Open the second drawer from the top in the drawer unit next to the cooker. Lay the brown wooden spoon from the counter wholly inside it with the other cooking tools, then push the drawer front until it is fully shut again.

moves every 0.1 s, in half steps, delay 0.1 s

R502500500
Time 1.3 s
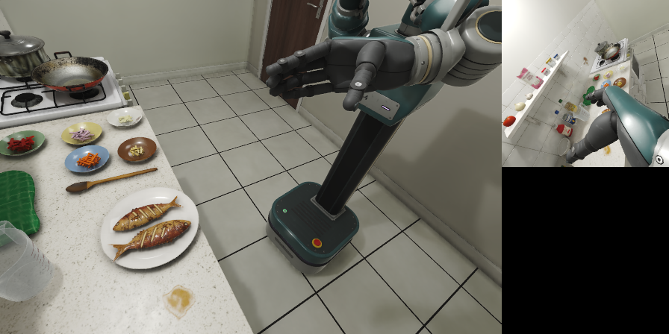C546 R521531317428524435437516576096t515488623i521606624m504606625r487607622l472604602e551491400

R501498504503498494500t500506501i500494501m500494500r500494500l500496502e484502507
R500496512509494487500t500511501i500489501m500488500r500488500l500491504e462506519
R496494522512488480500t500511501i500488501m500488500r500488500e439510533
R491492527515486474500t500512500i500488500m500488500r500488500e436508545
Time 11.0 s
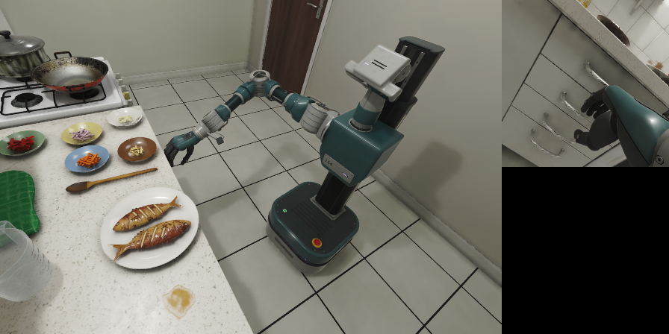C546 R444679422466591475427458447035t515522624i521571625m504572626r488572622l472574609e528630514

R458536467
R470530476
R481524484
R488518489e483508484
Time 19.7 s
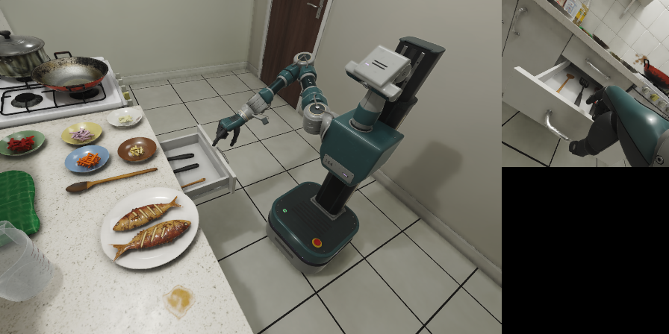C546 R486671448470592474421460453047t515506622i515593625m506543574r490540566l479539560e574616531

R400492458475526505500t501510485i500488486
R401484452475528503500t501511489i501489484e406588481
R407476445475530501500t501513494i501490488e398562470
R414468438478532498500i502490495e390530460
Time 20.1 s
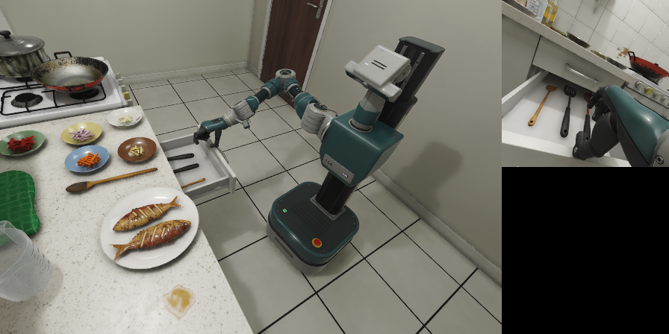C546 R468669440463586464416453474028t516518608i516579610m506543574r490540566l479539560e560632530

R424460432480532496500t500504499i501491499
R433452426483534493500i500495500
R446444420486534489500t500498500i500498500
R460438415489534486500t500499500i500499500
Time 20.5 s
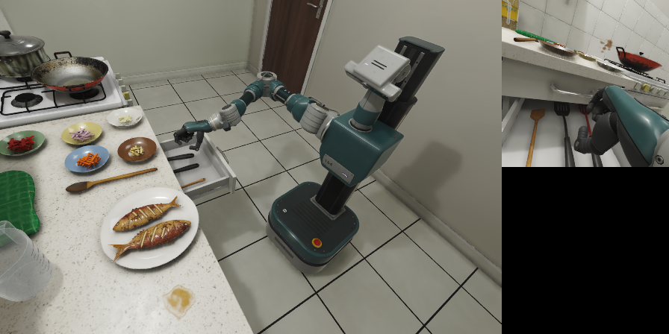C546 R451658423458582462410457505017t517524606i517569608m506543574r490540566l479539560e530630515

R474432413492532480500t500498500
R487428412496532479500t500503499i501495498m500500499r500500498l500500499
R495424413498530477500t500502500i500499500m500501500r499500500l501500500e422428389
R499426412498530477500t500503499i500497499m500500499r500500499l500500499
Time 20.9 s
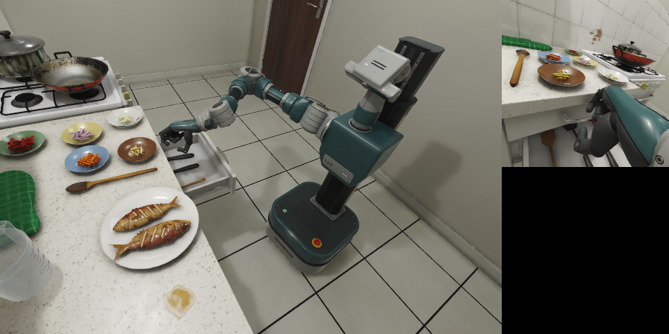C546 R447644405463587467408472527015t517525606i518566607m506543574r490540565l479539559e510617494

R494430415498532479500t501500501i500502501m500500501r500500501l500500501
R488440416498534481500
R481446419495534485500
R474454424492534488500
